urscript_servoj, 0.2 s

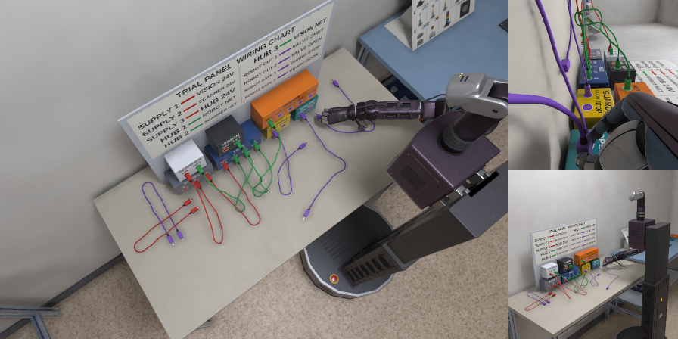R joints 19 38 -56 91 -55 8 43, 475 -43 48, 74 24 -63, -1 94 34, 3, tips 13 28 104, 14 50 105, 6 38 52, -8 36 47, -18 35 42. Torso joints 802. Base. Camera 7 613 1322, 32 -21 -92, -58 -82 -1
servoj([0.3249, 0.6689, -0.9794, 1.5945, -0.9569, 0.1376, 0.7586])
rq_move(245)
set_thumb([0.013, 0.028, 0.104])
set_index([0.014, 0.050, 0.105])
set_middle([0.006, 0.038, 0.052])
set_ring([-0.008, 0.036, 0.047])
set_little([-0.018, 0.035, 0.042])
set_torso([0.802])
set_base([0.000, 0.000, 0.0000])

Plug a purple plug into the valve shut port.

servoj([0.3189, 0.6608, -0.9670, 1.5816, -0.9568, 0.1484, 0.7477])
rq_move(255)
set_thumb([0.015, 0.038, 0.101])
set_index([0.015, 0.040, 0.102])
set_ring([-0.008, 0.036, 0.046])
set_base([0.000, 0.000, 0.0006])
